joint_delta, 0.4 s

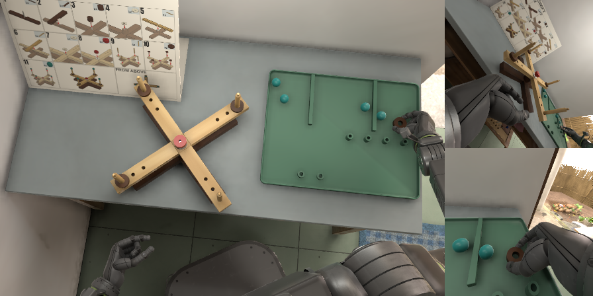R joints -29 46 11 69 38 -13 65, 319 -612 17, 43 20 -88, 42 -91 -1, 16, tips 13 18 105, 13 58 106, 6 36 59, -8 33 52, -18 32 48. L joints -29 34 -19 100 132 -32 -13, 287 109 107, 1 -100 1, -91 0 41, 8, tips 12 -25 105, 13 -54 106, 6 -37 62, -8 -33 55, -18 -33 50. Torso joints 857. Base. Camera 187 -37 1130, 23 -10 -97, -40 -92 0

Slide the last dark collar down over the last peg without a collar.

R357518567684480470518485t500510498i500492498m500500496r500500497l500500497 L499502500503500502502501t500500500i499500500m500500500r500500500l500500500 T499 B500500500
